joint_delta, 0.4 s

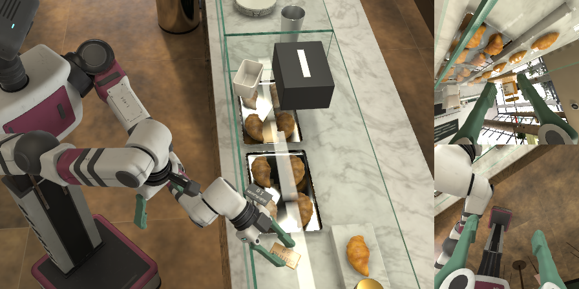R joints 114 7 6 -156 115 -159, 528 8 1331, 0 0 -100, 0 -100 0, 100. L joints 66 1 41 -18 -57 -145, 748 176 1143, 78 17 -60, -21 98 1, 40. Torso joints 880. Camera 968 -318 2220, -40 47 -79, 75 66 0

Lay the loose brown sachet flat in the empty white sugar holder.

L487554538448367605495
